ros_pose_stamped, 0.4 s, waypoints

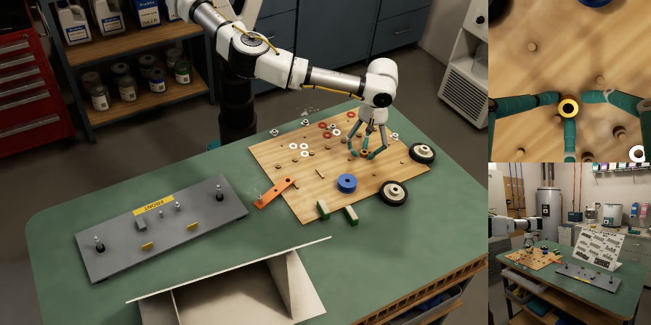R 589 164 21, -1 0 -100, -96 -27 1, 33, tips 0 -23 200, 20 12 200, -20 12 200. Base. Camera 1349 -593 1066, -62 28 -73, 44 90 -2
pose: {position: {x: 0.5891, y: 0.1638, z: 0.0209}, orientation: {x: 0.798, y: -0.603, z: -0.003, w: 0.002}}
gripper: {position: 0.0332}
thumb: {thumb_x: 0.0000, thumb_y: -0.0229, thumb_z: 0.1997}
index: {index_x: 0.0198, index_y: 0.0118, index_z: 0.1996}
middle: {middle_x: -0.0198, middle_y: 0.0118, middle_z: 0.1996}
base: {forward: 0.0000, left: 0.0000, turn_left: 0.000}

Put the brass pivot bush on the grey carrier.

pose: {position: {x: 0.5892, y: 0.1639, z: 0.0210}, orientation: {x: 0.798, y: -0.603, z: -0.003, w: 0.002}}
gripper: {position: 0.0060}
thumb: {thumb_x: 0.0000, thumb_y: -0.0131, thumb_z: 0.1997}
index: {index_x: 0.0125, index_y: 0.0069, index_z: 0.1995}
middle: {middle_x: -0.0125, middle_y: 0.0074, middle_z: 0.1995}
